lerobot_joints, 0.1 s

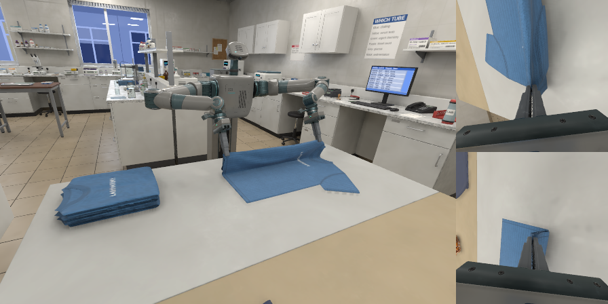R joints 88 59 -89 121 -119 75 -25, 639 -309 121, 50 1 -87, -87 0 -50, 4. L joints 106 58 -113 121 -117 65 -19, 637 315 122, 50 0 -86, -86 0 -50, 4. Torso joints 647. Base. Camera 1559 -745 555, -83 40 -38, 42 91 4
{"right_j1.pos": 87.7, "right_j2.pos": 59.3, "right_j3.pos": -89.4, "right_j4.pos": 120.8, "right_j5.pos": -118.7, "right_j6.pos": 75.4, "right_j7.pos": -25.0, "right_grip.pos": 3, "left_j1.pos": 105.7, "left_j2.pos": 58.2, "left_j3.pos": -112.8, "left_j4.pos": 121.3, "left_j5.pos": -117.1, "left_j6.pos": 65.0, "left_j7.pos": -19.0, "left_grip.pos": 3, "t1.pos": 646.7, "forward.pos": 0.0, "left.pos": 0.0, "turn_left.pos": 0.0}

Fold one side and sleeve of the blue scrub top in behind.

{"right_j1.pos": 87.7, "right_j2.pos": 59.3, "right_j3.pos": -89.4, "right_j4.pos": 120.9, "right_j5.pos": -118.9, "right_j6.pos": 75.3, "right_j7.pos": -24.9, "right_grip.pos": 3, "left_j1.pos": 105.7, "left_j2.pos": 58.3, "left_j3.pos": -112.9, "left_j4.pos": 121.4, "left_j5.pos": -117.3, "left_j6.pos": 65.1, "left_j7.pos": -18.9, "left_grip.pos": 3, "t1.pos": 646.7, "forward.pos": -0.1, "left.pos": 0.0, "turn_left.pos": 0.0}
